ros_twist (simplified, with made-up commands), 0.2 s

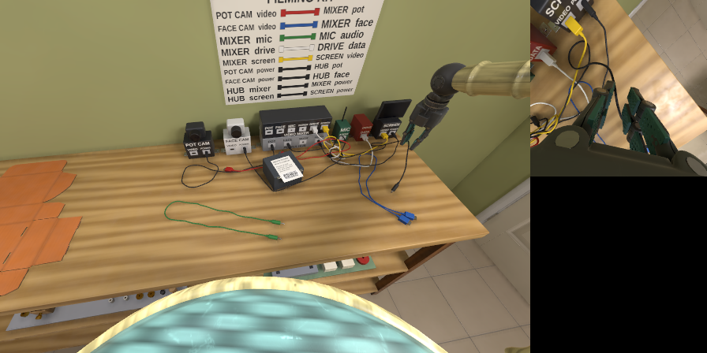R 784 -507 129, 4 -4 -100, -75 -66 0, 24. Base. Head 3 48. Camera 129 2 635, 67 3 -75, 5 -100 0

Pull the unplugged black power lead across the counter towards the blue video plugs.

twist: {linear: {x: 0.056, y: 0.209, z: 0.029}, angular: {x: -0.21, y: -0.17, z: -0.23}}
gripper: {position: 0.024}
cmd_vel: {linear: {x: 0.000, y: 0.000}, angular: {z: 0.00}}
head: {pan: 0.00, tilt: 0.00}
